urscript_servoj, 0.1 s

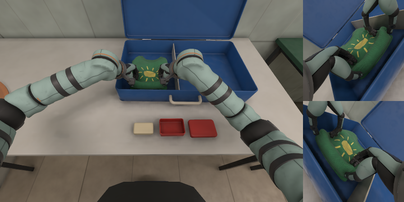R joints 55 27 -31 101 59 -96 65, 581 -50 60, 2 12 -99, 95 31 6, 28, tips 12 19 105, 18 59 106, 3 60 105. L joints 66 45 -51 103 65 -80 74, 579 76 60, 2 -12 -99, -95 30 -6, 29, tips 12 -19 105, 18 -60 105, 4 -62 105. Torso joints 175. Base. Head 0 44. Camera 185 0 497, 55 0 -83, 0 -100 0
servoj([0.9555, 0.4668, -0.5472, 1.7541, 1.0367, -1.6754, 1.1306]) # right
rq_move(166) # right
set_thumb([0.012, 0.019, 0.105]) # right
set_index([0.018, 0.059, 0.106]) # right
set_middle([0.003, 0.060, 0.105]) # right
servoj([1.1440, 0.7847, -0.8918, 1.8031, 1.1383, -1.3933, 1.2988]) # left
rq_move(162) # left
set_thumb([0.012, -0.019, 0.105]) # left
set_index([0.018, -0.060, 0.105]) # left
set_middle([0.004, -0.062, 0.105]) # left
set_torso([0.175])
set_base([0.000, 0.000, 0.0000])
set_head([-0.0016, 0.7687])

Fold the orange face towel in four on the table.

servoj([0.9802, 0.4729, -0.5339, 1.7695, 1.0778, -1.7226, 1.1561]) # right
servoj([1.1716, 0.7938, -0.8820, 1.8147, 1.1803, -1.4256, 1.3117]) # left
rq_move(163) # left
set_thumb([0.013, -0.018, 0.105]) # left
set_middle([0.003, -0.061, 0.105]) # left
set_base([0.000, 0.000, -0.0001])
